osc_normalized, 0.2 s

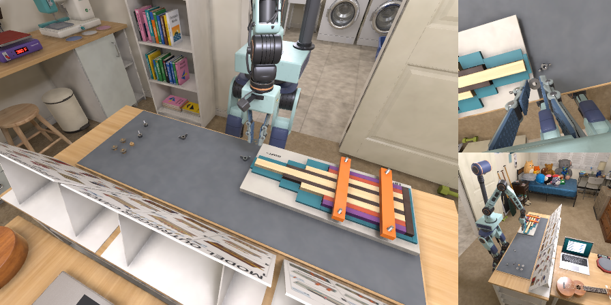R 409 112 124, 0 -1 -100, 1 -100 1, 23. Base. Camera 949 273 610, -64 -31 -71, -42 91 -1

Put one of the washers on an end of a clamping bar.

[-0.078, 0.294, 0.001, 0.000, 0.000, 0.000, 1.00, 0.000, 0.000, 0.000]
